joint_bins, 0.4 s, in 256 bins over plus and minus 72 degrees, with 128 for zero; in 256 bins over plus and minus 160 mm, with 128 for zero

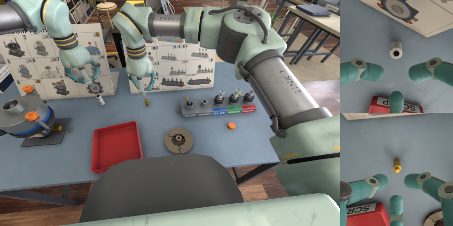R joints 101 1 -98 72 -110 104 -20, 531 55 102, 0 0 -100, -55 -83 0, 25, tips 0 -21 146, 18 10 147, -17 10 147. L joints 112 38 -113 82 -103 100 -23, 566 265 125, 0 0 -100, 85 -53 0, 33, tips 0 25 133, 22 -12 132, -21 -12 132. Torso joints 302. Base. Head -6 52. Camera 102 -6 489, 61 -6 -79, -10 -99 0

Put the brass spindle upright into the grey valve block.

120 129 126 129 125 121 132 46 128 128 128 128 128 128 128 128 128 128 128 128 128 128 128 128 59 128 128 128 128 128 128 128 128 128 128 128 128 128 128 128
